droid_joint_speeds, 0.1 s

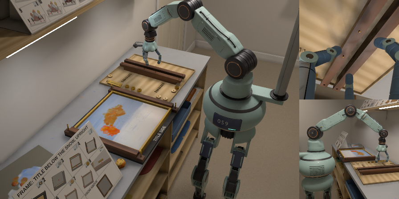R joints 110 55 75 8 53 69, -225 -581 113, 0 0 -100, -100 6 0, 78, tips 0 -25 147, 50 29 147, -50 29 147. Torso joints 299. Base. Camera 1407 156 1110, -74 -33 -59, -42 91 1

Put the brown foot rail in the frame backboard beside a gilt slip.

[-0.01, 0.11, 0.01, 0.01, -0.12, -0.01, 0.45, 0.000, 0.000, 0.000, 0.000, 0.000, 0.000, 0.000, 0.000, 0.000, 0.000, 0.000, 0.000, 0.00]
